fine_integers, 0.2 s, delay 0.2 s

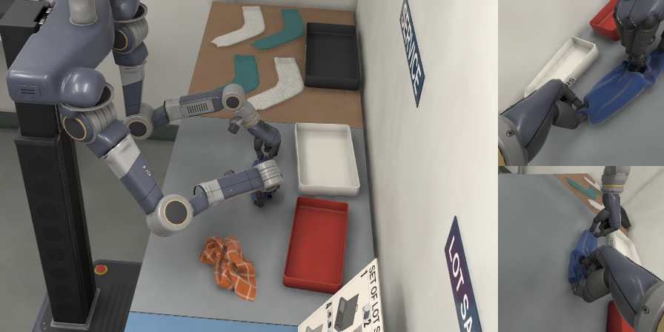R 494 8 816, 0 8 -100, 1 100 8, 18, tips 15 25 123, 15 72 125, 7 44 74, -10 40 66, -22 39 59. L 502 185 817, 2 0 -100, -98 17 -2, 0, tips 14 -36 125, 17 -51 125, 6 -45 63, -10 -43 56, -22 -42 51. Base. Camera 508 -1518 2175, -3 78 -63, 100 7 4
49382,785,81556,96,31386,1309,1799,1501,2494,12314,1474,7209,12525,658,4376,7388,-976,4020,6573,-2152,3936,5945,50236,18469,81693,-20111,23924,-164,0,1446,-3556,12491,1669,-5067,12540,619,-4485,6256,-1014,-4332,5575,-2190,-4197,5080,0,0,0

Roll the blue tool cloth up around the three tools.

49332,848,81002,-36,31407,1044,3376,1513,1012,12523,1491,7333,12610,644,4308,7369,-983,4027,6571,-2127,3947,5902,50281,18443,81610,-20113,23929,-156,0,1710,-5619,11767,2079,-3085,11610,616,-4486,6245,-1019,-4303,5567,-2148,-4183,5103,-7,-12,-3
